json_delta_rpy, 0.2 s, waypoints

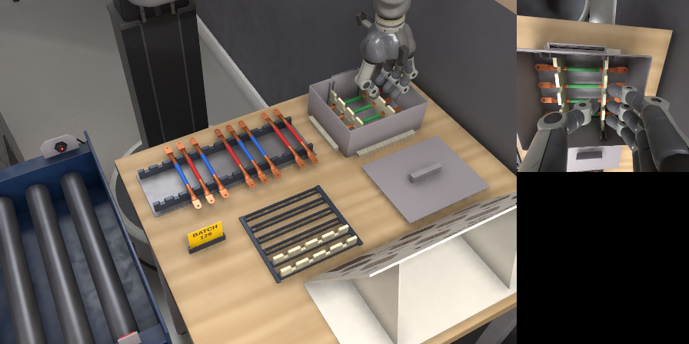R 517 342 928, 0 9 -100, 2 100 9, 12, tips 0 -19 176, 30 17 178, 0 17 178, -30 17 178. Base. Camera 1222 -352 1714, -58 30 -75, 47 88 -1

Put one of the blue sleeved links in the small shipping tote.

{"arm": {"position": {"x": -2.2, "y": -33.6, "z": 27.8}, "rotation": {"roll": -3.5, "pitch": 0.2, "yaw": 0.0}, "thumb": {"thumb_x": 0.0, "thumb_y": -0.5, "thumb_z": 0.2}, "index": {"index_x": 0.0, "index_y": 0.1, "index_z": 0.0}, "middle": {"middle_x": 0.0, "middle_y": -0.1, "middle_z": 0.0}, "ring": {"ring_x": 0.0, "ring_y": -0.6, "ring_z": -0.1}}, "base": {"forward": 0.2, "left": 0.0, "turn_left": 0.0}}
